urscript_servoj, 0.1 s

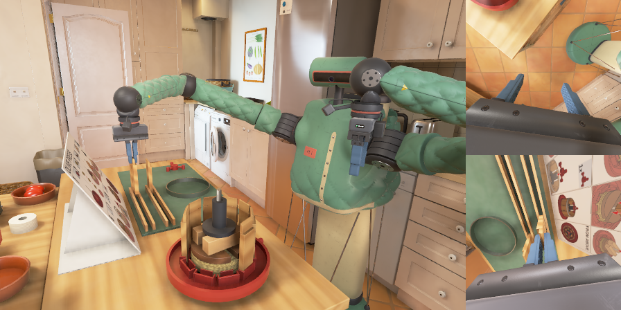R joints 122 45 -117 93 -69 85 -37, 827 -297 171, 0 0 -100, 98 -19 -1, 6. L joints 126 73 -94 132 118 -105 -8, 493 341 261, 0 0 -100, -94 -34 0, 76. Torso joints 545. Base. Camera 1151 674 476, -60 -75 -28, -79 62 2
servoj([2.1212, 0.7934, -2.0445, 1.6280, -1.1974, 1.4871, -0.6487]) # right
rq_move(241) # right
servoj([2.1951, 1.2691, -1.6424, 2.2962, 2.0603, -1.8307, -0.1387]) # left
rq_move(79) # left
set_torso([0.545])
set_base([0.000, 0.000, 0.0000])

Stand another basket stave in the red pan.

servoj([2.1712, 0.7486, -2.0475, 1.6018, -1.1440, 1.5163, -0.5701]) # right
rq_move(255) # right
servoj([2.1956, 1.2690, -1.6421, 2.2954, 2.0609, -1.8314, -0.1391]) # left
set_base([0.000, 0.000, -0.0002])
